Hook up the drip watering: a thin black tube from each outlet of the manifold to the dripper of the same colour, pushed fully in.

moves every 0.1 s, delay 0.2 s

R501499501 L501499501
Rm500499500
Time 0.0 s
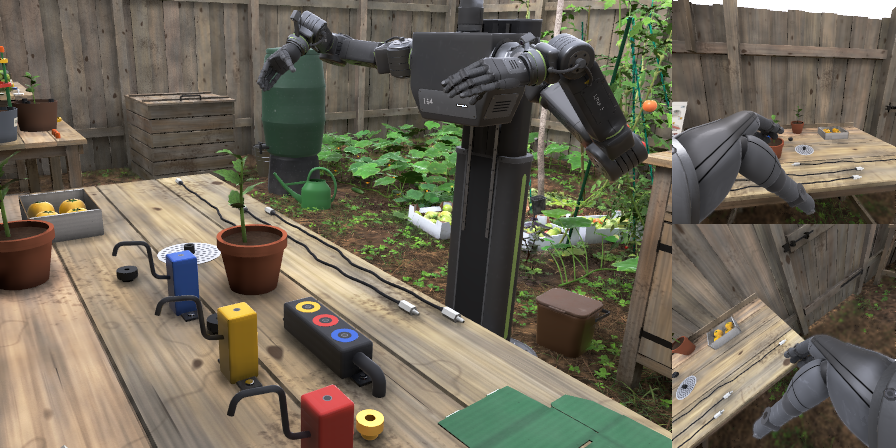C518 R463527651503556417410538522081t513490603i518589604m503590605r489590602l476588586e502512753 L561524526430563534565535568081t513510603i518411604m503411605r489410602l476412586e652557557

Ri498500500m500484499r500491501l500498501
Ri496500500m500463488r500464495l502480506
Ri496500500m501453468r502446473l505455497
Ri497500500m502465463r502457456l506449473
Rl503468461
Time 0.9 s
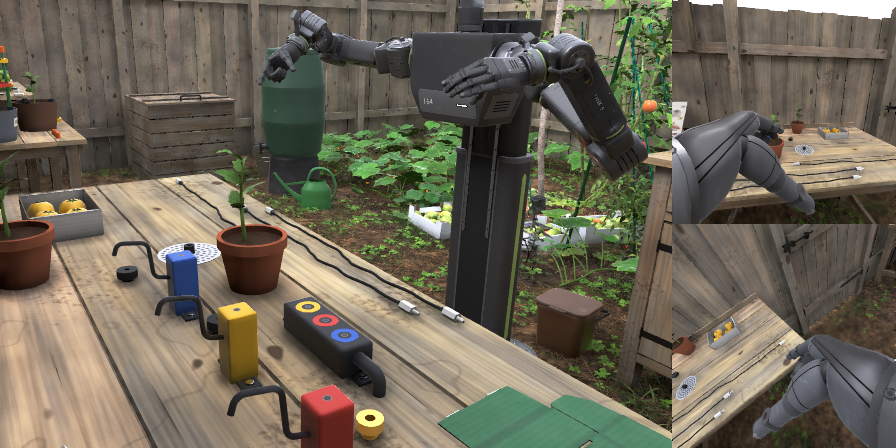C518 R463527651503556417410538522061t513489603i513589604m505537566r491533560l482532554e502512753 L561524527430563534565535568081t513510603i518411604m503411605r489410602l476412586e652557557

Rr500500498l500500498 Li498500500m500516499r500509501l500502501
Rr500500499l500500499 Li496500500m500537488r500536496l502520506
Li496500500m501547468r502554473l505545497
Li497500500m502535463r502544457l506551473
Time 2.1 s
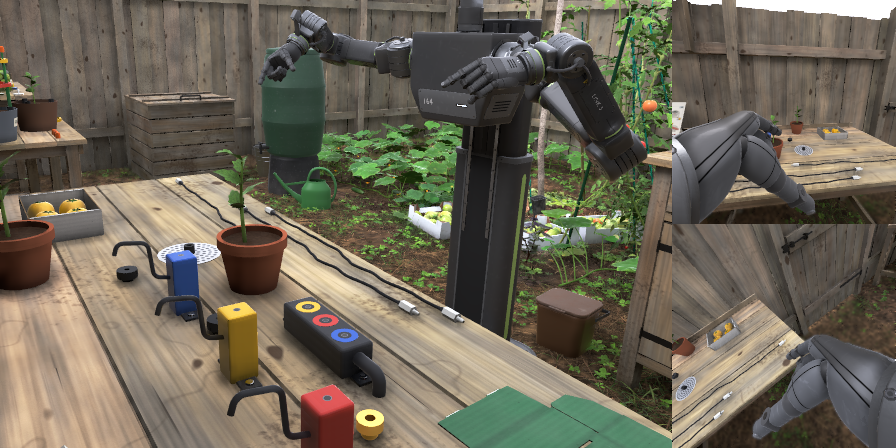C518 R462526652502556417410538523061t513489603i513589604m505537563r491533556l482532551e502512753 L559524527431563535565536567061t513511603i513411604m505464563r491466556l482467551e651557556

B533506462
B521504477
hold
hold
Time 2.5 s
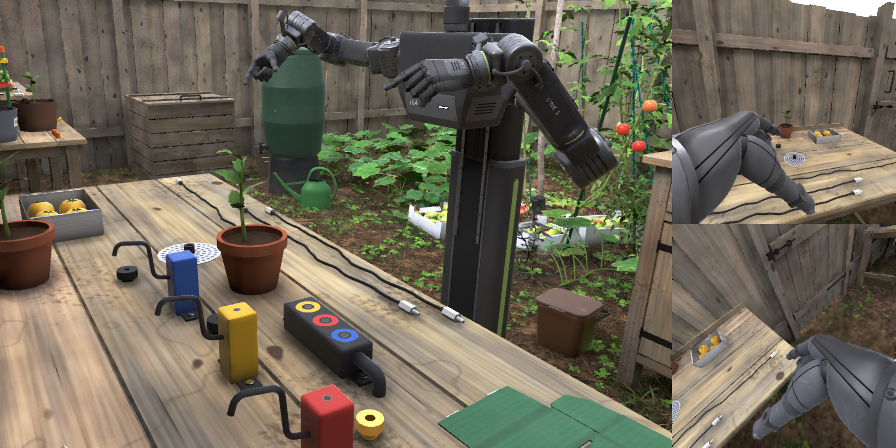C518 R450527655493556418414538533061t513489603i513589604m505537563r491533556l482532551e503512752 L532525519435563542573534559061t513511603i513411604m505464563r492466556l482467550e630557541

hold
hold
hold
hold
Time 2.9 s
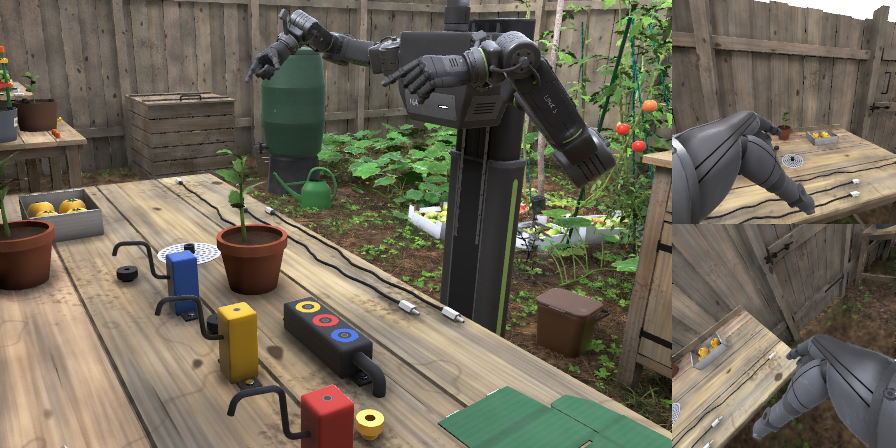C518 R452526657492556417414538533061t513489603i513589604m505537563r491533556l482532551e504512753 L534523521435563542573536559061t513511603i513411604m505464563r492466556l482467550e627557540

hold
hold
R502499501
hold
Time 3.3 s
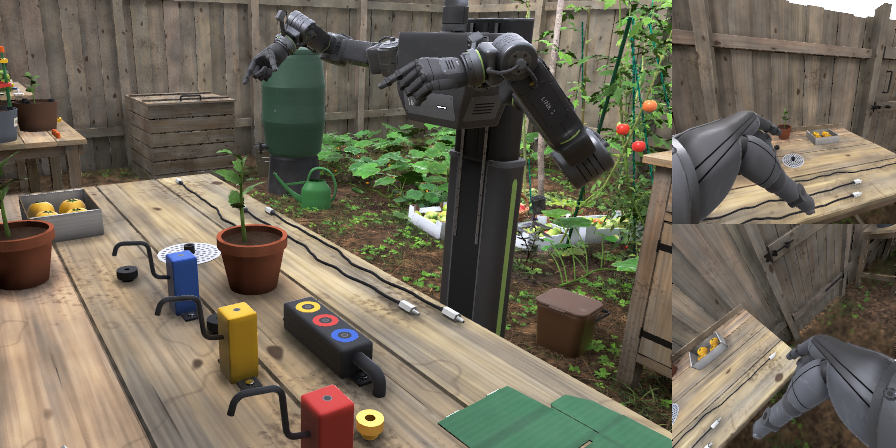C518 R451527656493556418414538533061t513489603i513589604m505537563r491533556l482532551e503512752 L533524520435563542573535559061t513511603i513411604m505464563r492466556l482467550e627557539

hold
R501499499499500500500
R502498495496499497500
R502497484489497493500
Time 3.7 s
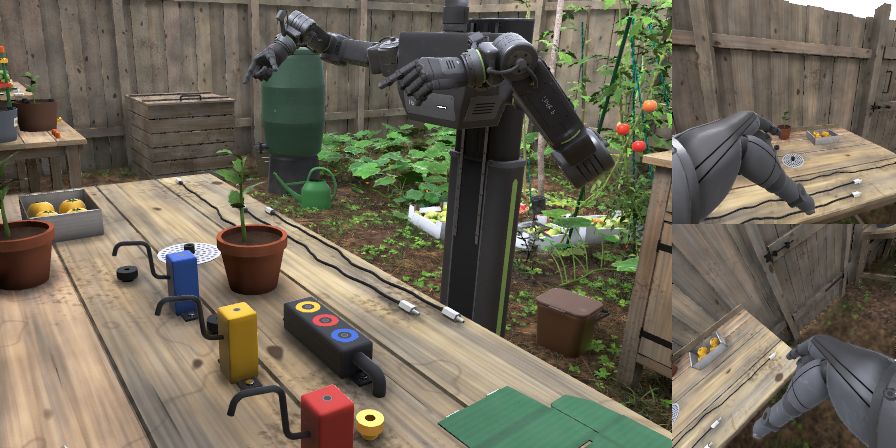C518 R451527656493556417414538533061t513489603i513589604m505537563r491533556l482532551e503512752 L532524520435563542573535559061t513511603i513411604m505464563r492466556l482467550e627557539

R502495471480495486500
R501490458470495479500
R498481447461495472500
R493471441452497465500
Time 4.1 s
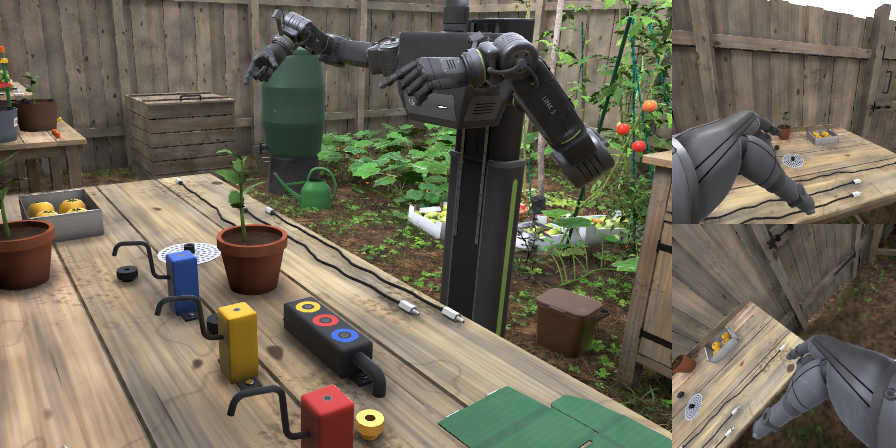C518 R452525649501544410417551524061t513489603i513589604m505537563r491533556l482532551e501513751 L533524521435563542573535559061t513511603i513411604m505464563r492466556l482467550e627557539

R482461440444500458500e467514470
R467454445438505451500e467514466
R446453454434512445500e466513460
R424462466433520440500e466517453
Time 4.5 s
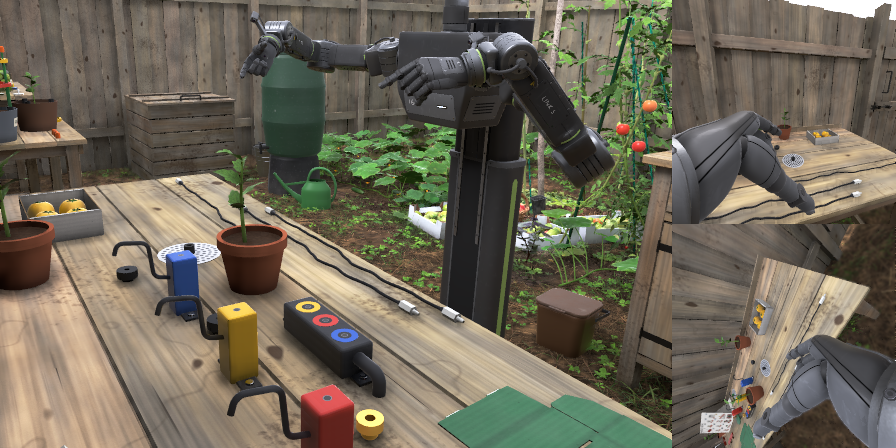C518 R449514629511487401447583483061t513489603i513589604m505537563r491533556l482532551e492517743 L533524520435563542573535559061t513511603i513411604m505464563r492466556l482467550e627557539

R404480479434527435500e467518447
R392505493436534431500e470516444
R391531506437539426500
R402553516438542423500e478508442
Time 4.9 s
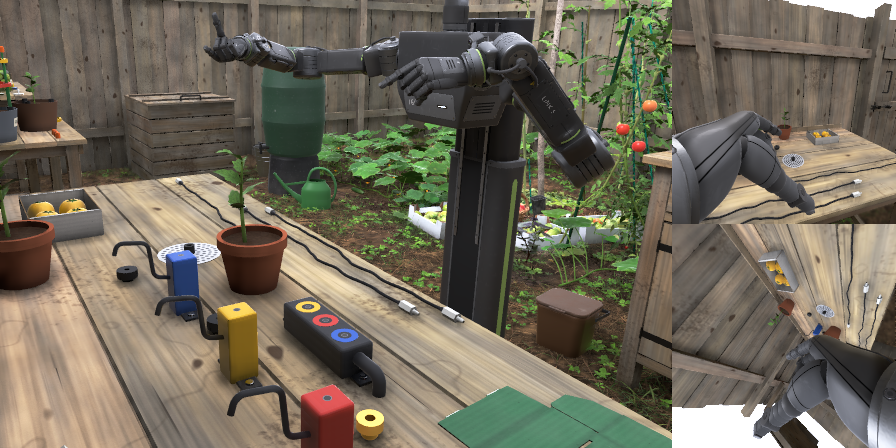C518 R422500618460432439494568427061t513489603i513589604m505537563r491533556l482532551e480523728 L533524520435563542573535559061t513511603i513411604m505464563r492466556l482467550e627557539

R423570521438544423500e482505442
R450579520440545426500e486502444
R477583515445545432500e490501448
R500580509453545439500e493499451
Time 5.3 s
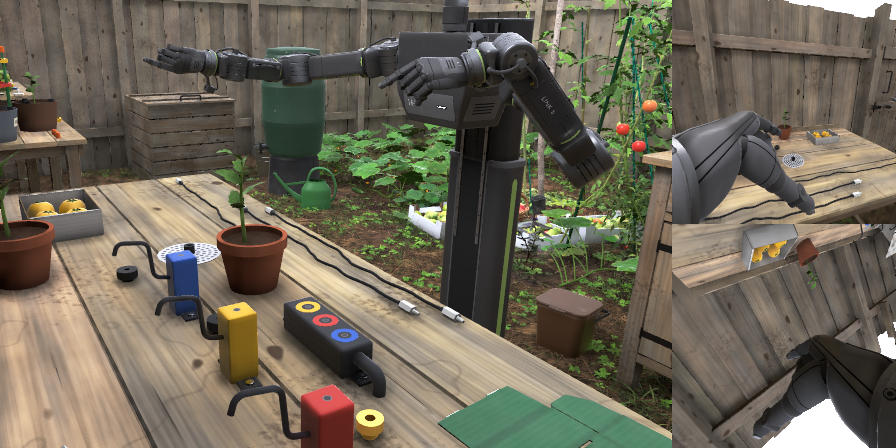C518 R388518625403480511487508401061t513489603i513589604m505537563r491533556l482532551e473526709 L533524520435563542573535559061t513511603i513411604m505464563r492466556l482467550e627557539

R518572503462542447500e495499455
R529561499471538455500e497497461
R533547496479533464500e499496467
R530533496486526472500e500496474
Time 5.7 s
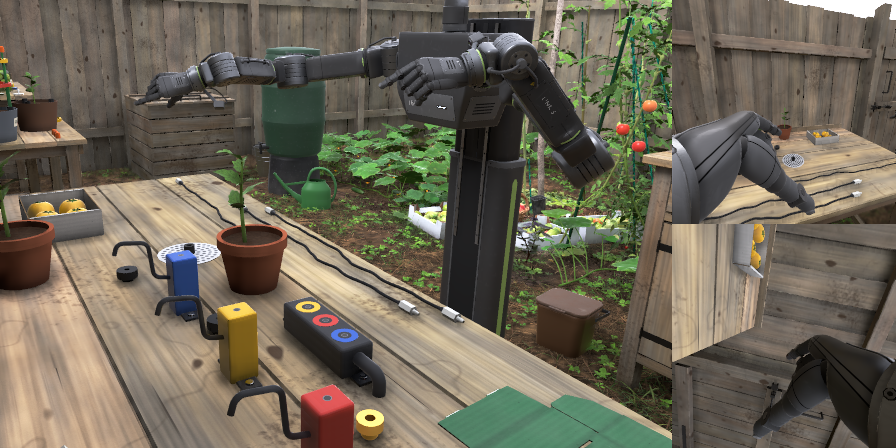C518 R388547629432558545437486424061t513489603i513589604m505537563r491533556l482532551e470527693 L533524520435563542573535559061t513511603i513411604m505464563r492466556l482467550e627557539

R523521496491518481500e501498482
R514511498495510489500
hold
hold
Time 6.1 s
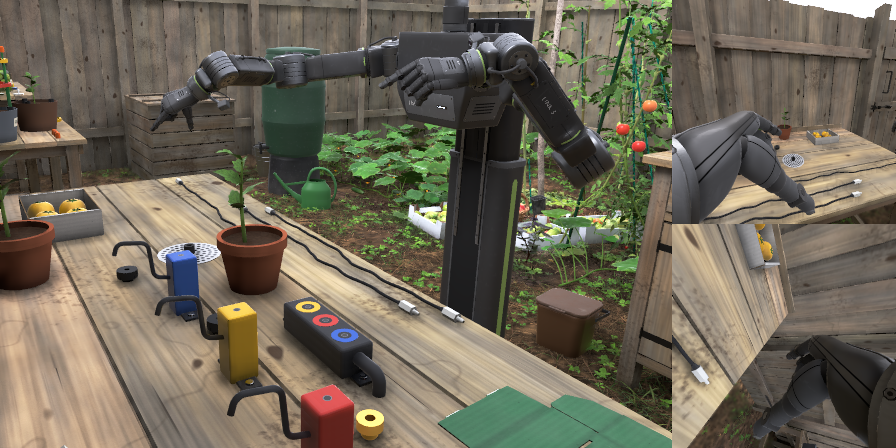C518 R398559627468582548416498446061t513489603i513589604m505537563r491533556l482532551e470526685 L533524520435563542573535559061t513511603i513411604m505464563r492466556l482467550e627557539

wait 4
R501499502
hold
hold
R501499502
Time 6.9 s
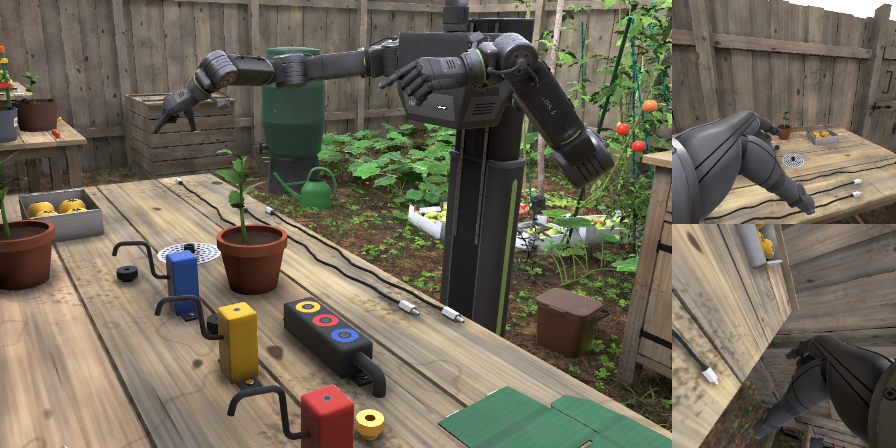C518 R399559627471583548414500448061t513489603i513589604m505537563r491533556l482532551e470526683 L533524520435563542573535559061t513511603i513411604m505464563r492466556l482467550e627557539

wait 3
L500500501
L497504499500500499500
L490510496501500498500e490502498
L481519493502499496500e482505497
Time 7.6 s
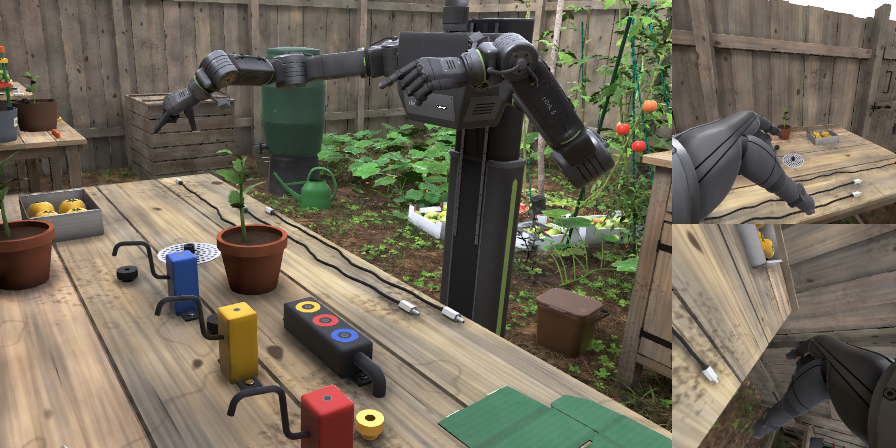C518 R399559627471583548414500448061t513489603i513589604m505537563r491533556l482532551e470526684 L533524520435563542573535559061t513511603i513411604m505464563r492466556l482467550e627557539

L471528491503499493500e473507496
L461537491503500490500e466506495
L451545494502501487500e458505494
L442551500499502484500e450502494
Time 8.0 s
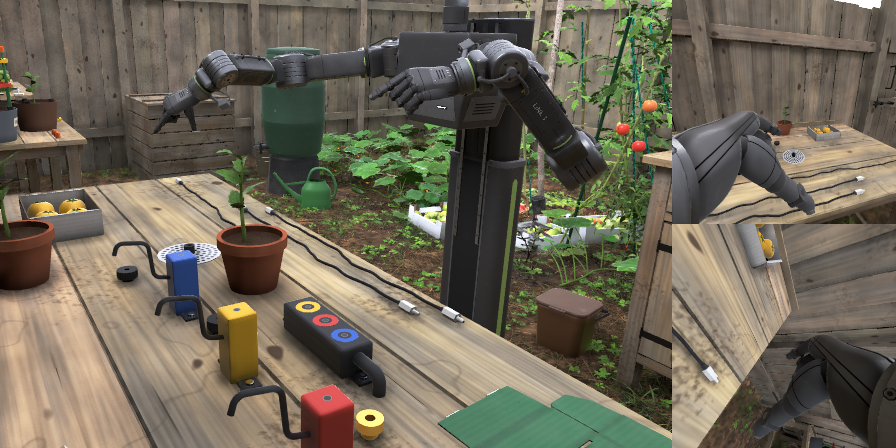C518 R399559627471583548414500448061t513489603i513589604m505537563r491533556l482532551e470526684 L527530518438565544574531560061t513511603i513411604m505464563r492466556l482467550e623558539

L435555506496504481500e444498494
L432557513491505478500e439492494
L432556517486506475500e435486495
L436551517480507473500e434479496
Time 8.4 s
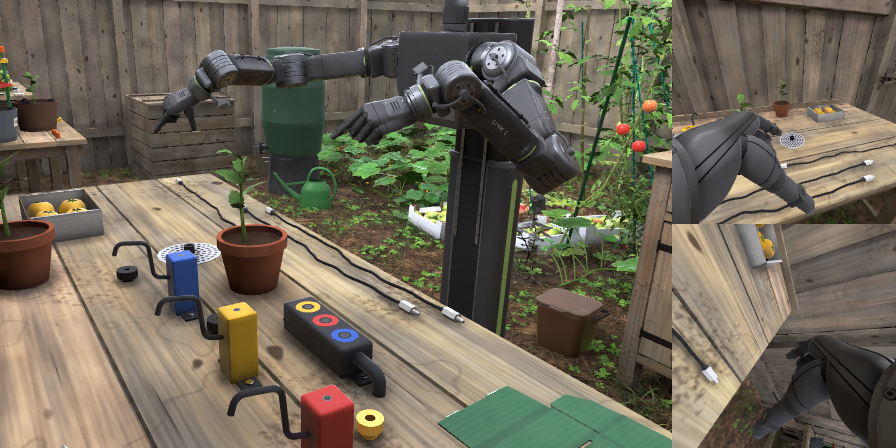C518 R399559627471583548414500448061t513489603i513589604m505537563r491533556l482532551e470525684 L509547516451574546580517558061t513511603i513411604m505464563r492466556l482467550e607559536

L442544514474507472500e434471498
L451534506469506473500e437465500
L460522496465504474500e442459502
R501499501 L470509485462502476500e448457504
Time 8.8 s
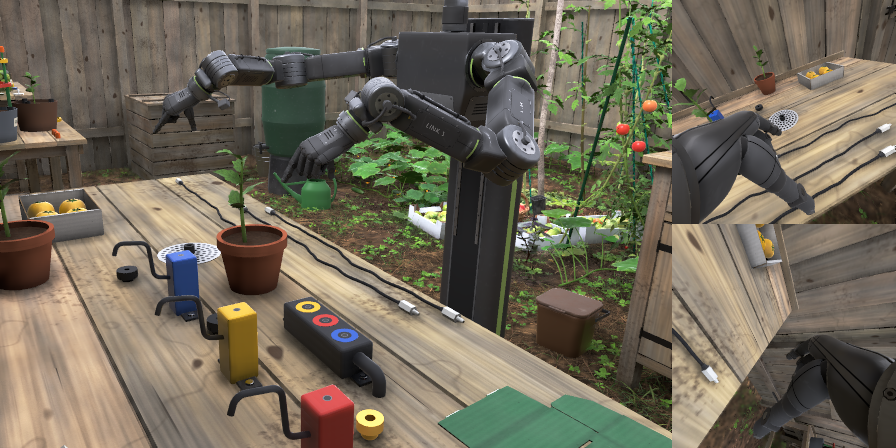C518 R399559627471583548414500448061t513489603i513589604m505537563r491533556l482532551e470526684 L488566521480592533587501549061t513511603i513411604m505464563r492466556l482467550e586553535

L478495475460500478500e454456506
L485483469461499481500e461458508
L491475467464498484500e469461508
L495471469469498488500e474468508
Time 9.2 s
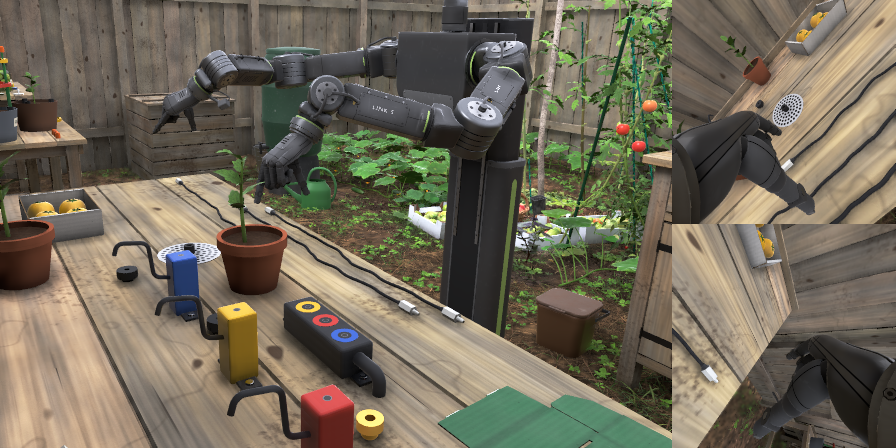C518 R399559627471583548414500448061t513489603i513589604m505537563r491533556l482532551e470526684 L477572516509599494588495547061t513511603i513411604m505464563r492466556l482467550e568540535

L498472473475497491500e481473507
L499477481483498494500
L501486489490499497500
L501493496
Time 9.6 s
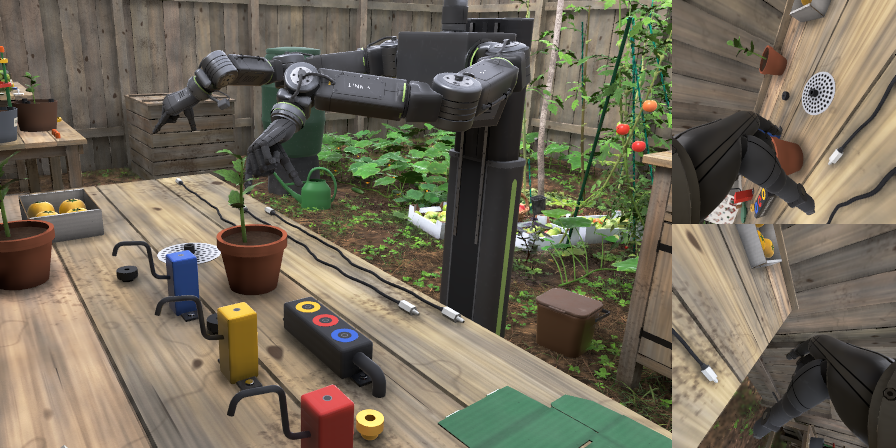C518 R399559628471583548414500448061t513489603i513589604m505537563r491533556l482532551e470525684 L475563504526588460586498550061t513511603i513411604m505464563r492466556l482467550e560528537

hold
hold
hold
hold
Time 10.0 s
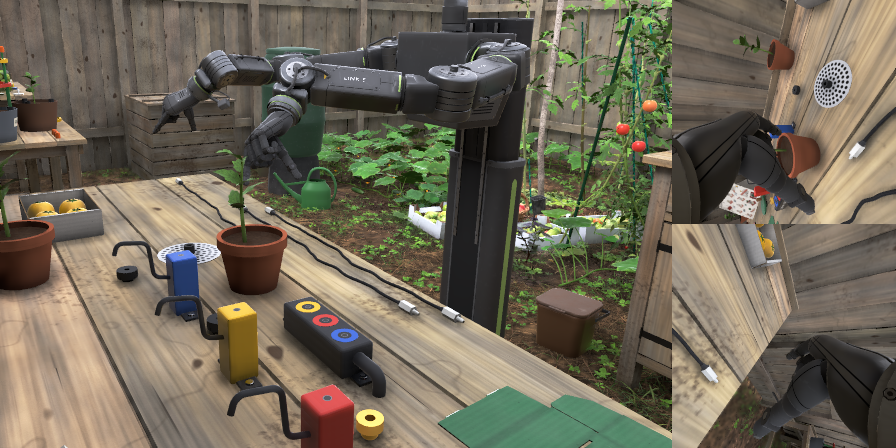C518 R399559627471583548414500448061t513489603i513589604m505537563r491533556l482532551e470525684 L475560501529583452586500551061t513511603i513411604m505464563r492466556l482467550e558525538

hold
L502499501
hold
hold
L502499501
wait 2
R501500501 L502500501
R501504500t500506501i500495501 L501504501t500494501i500505501
R501510500t500509500i500490498 L501510501t500491500i500510498
R501516500t500512495i500487493 L500515500t500488495i500513493
R501520500t500513488i500486486 L500520500t500487488i500514486
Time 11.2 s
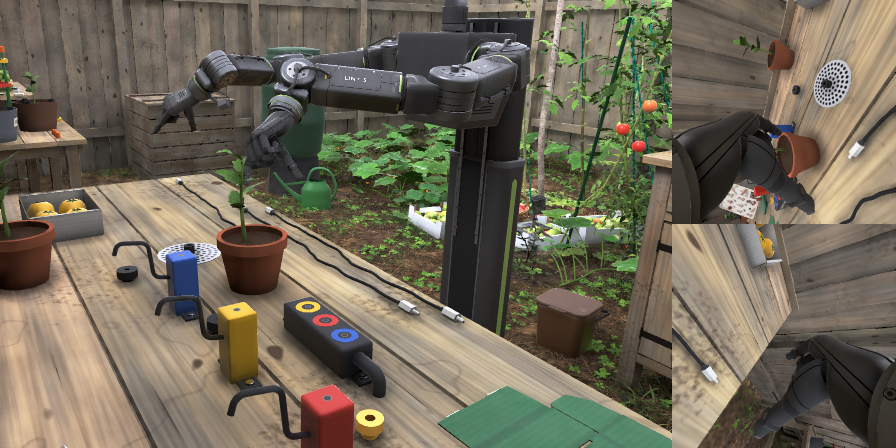C518 R399560628471583548414500448059t513491604i513587604m505537563r491533556l482532551e470526684 L475560501528583452586500551059t513509604i513413604m505464563r492466556l482467550e559526537

R501524500t500511487i500489489 L501524500t500489487i500511489
R501526500t500511491i500490494 L501526500499499500500t500489491i500510494
R501527500t501511496i501490499 L502527501t501489496i501510499
R501527501t501510499i501495500 L502527501t501490499i501505500
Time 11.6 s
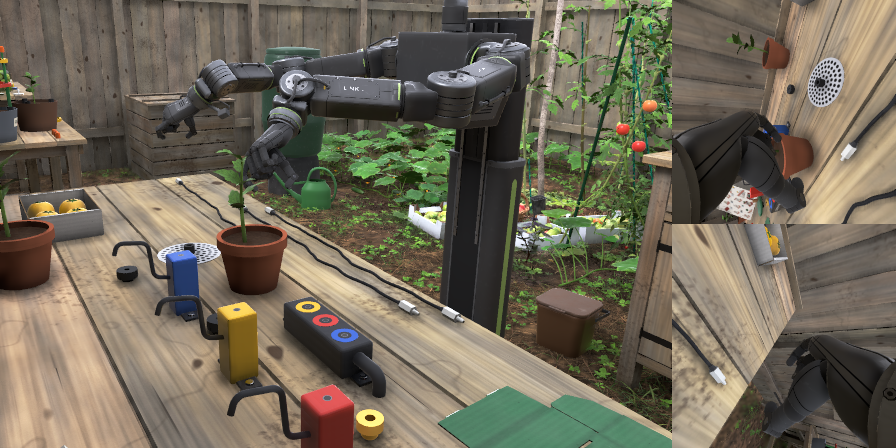C518 R399566627471583548414500448033t513507594i513569593m505537563r491533556l482532551e470529684 L475566501529583453586500551033t513493594i513431593m505464563r492466556l482467550e558529538

R502525501t501504500i501495500 L502525501t501496500i501505500
R502523501 L502523501
R502519501t500499500 L502519501t500501500
R502516501t500501500 L502516501t500499500
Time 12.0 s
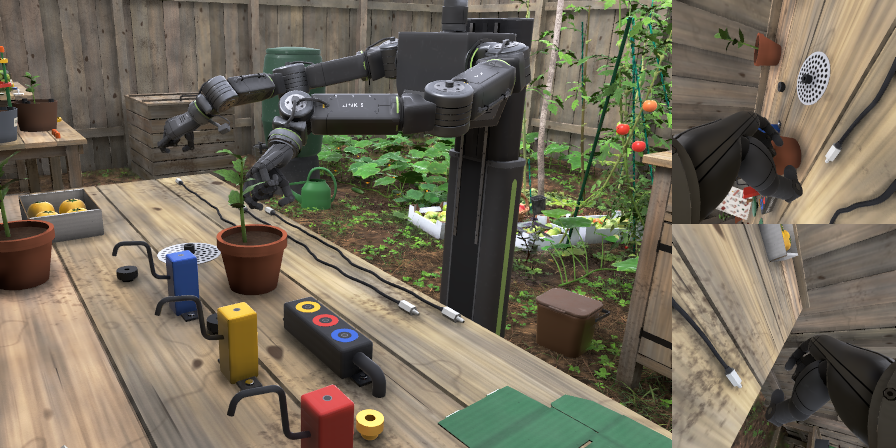C518 R399575627471583548414500448018t514518591i514560592m505537563r491533556l482532551e471533683 L475575501529583452585500552018t514482591i514440592m505464563r492466556l482467550e558533540

R502510501t500503500 L502510501t500497500
Rt500504498i501495498m500500499r500501499l500501499 Lt500496498i501505498m500500499r500500499l500500499
Rt500501500i499500500 Lt500499500i499500500r500499500l500499500
Ri499501500 Li499499500l501500500
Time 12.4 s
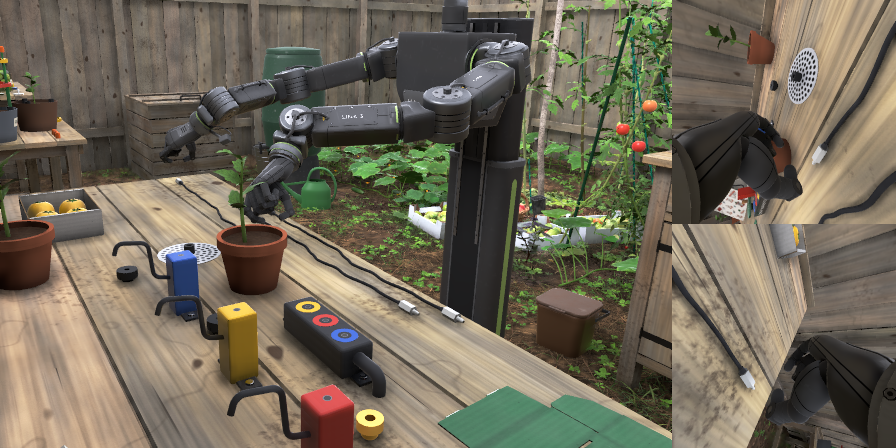C518 R399582627471583548414500448016t514519591i514558592m505537563r491533556l482532551e472536682 L475581501529583452585500552016t514481591i514442592m505464563r492466556l482467550e558536540

Rt500500501 Lr500500501
Ri500501500m500500501 Li500499500m500500501
hold
hold
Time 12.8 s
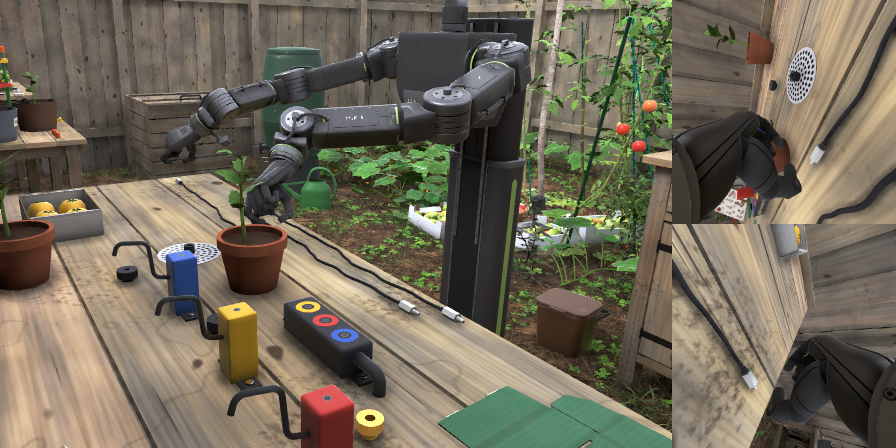C518 R399582627471583548414500448014t514521591i514558591m505536562r491534555l482533550e472536682 L475582501529583452585500552015t514480591i514442591m505464562r492466556l483467550e558536540

R502498500
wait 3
R502511501 L501511499
R502523501 L501523499
R502533501500501500500 L501534499
R502535501e505512489 L502535499501500500500
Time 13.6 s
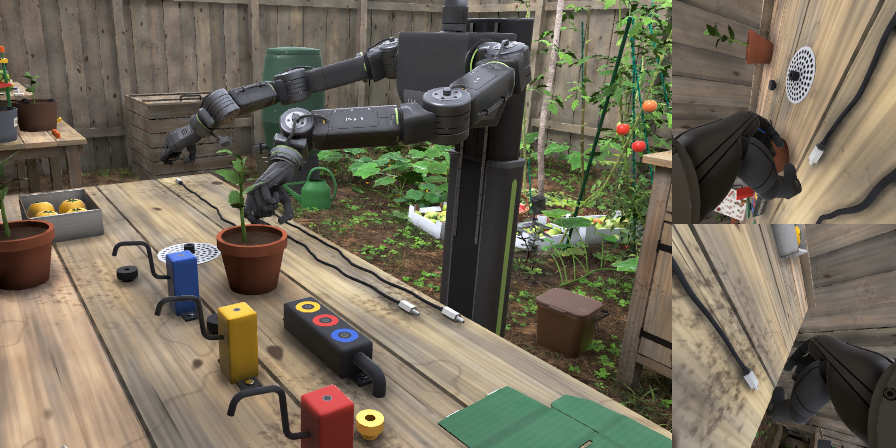C518 R399584627471583547414500448014t514521591i514558591m505537563r491534555l482533550e472536682 L475584501529583452585500552015t514480591i514442591m505464563r492466556l483467550e558536541

R502529501 L502530499
R502521501 L502520500
R502511501 L502511500
hold
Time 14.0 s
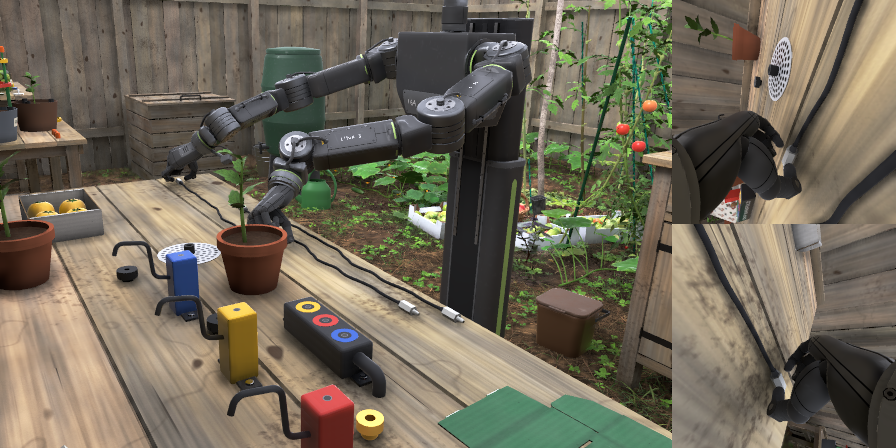C518 R399595627472583548414500449014t514521591i514558591m505537563r491534555l482533550e474540680 L475595501529583453585499552015t514480591i514442591m505464563r492466556l483467550e556541544

L501503501t501500500
Rt501499500 Lt501500500
Li500501501
Rt501498500i500499501
Rt501504501i500496501 Lt501495500i500504501
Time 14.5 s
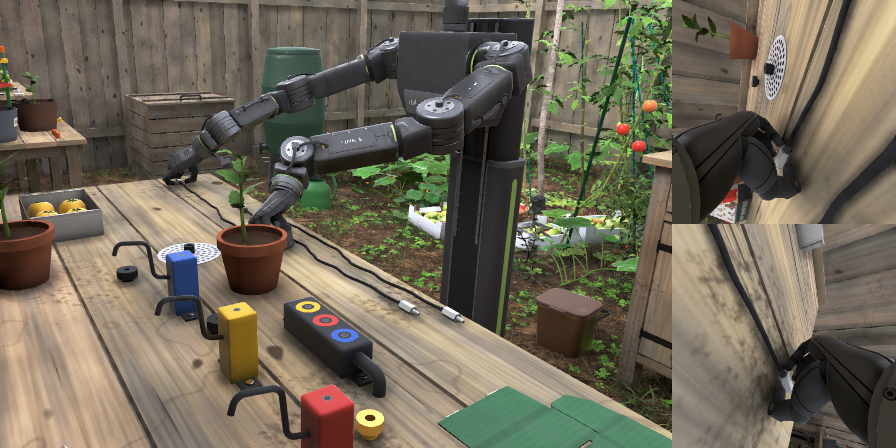C518 R400596628471583548414500449014t514521590i514559591m505537563r491534555l482533550e474541679 L476596501529583453585500552015t513479590i514441591m505464563r492466556l483467550e556542545

hold
Rt501504500i501495500 Li501505500
Ri501495500 L502503501500500499500
Rt501502500i501495500
R501502501i501495500 Li500505500
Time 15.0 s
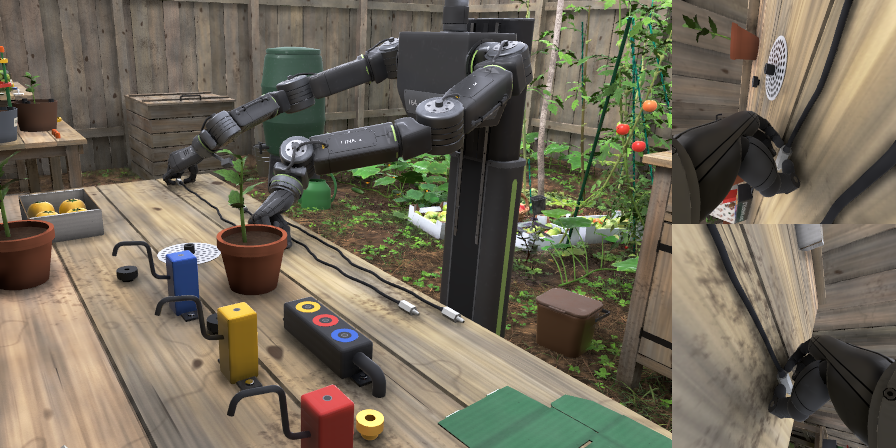C518 R399596627471583548414499449009t514525590i514556591m505537563r491534555l482533550e474541679 L475596501529583453585500552009t514475590i514443591m505464563r492466556l483467550e556542545

Rt500502500i500495500 Lt501499501
Rt500502500i500495500 Lt501498501
Rt500501500i500500501 Li501504501
Rt501505497i501493497m500500499r500500499 Lt501498500
